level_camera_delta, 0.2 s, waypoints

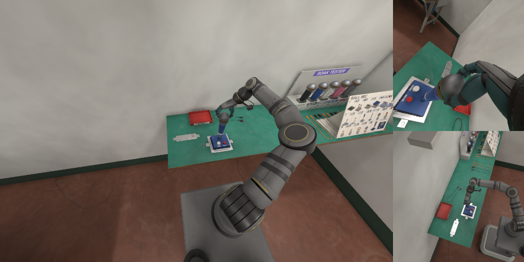R 159 528 538, 0 100 0, -100 0 10, 54, tips 13 6 104, 20 72 105, 6 72 105. Base. Camera 1558, 0 78 63, 100 0 0

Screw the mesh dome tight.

R500499500501549500485t501507500i500497500m499496500 B500500500
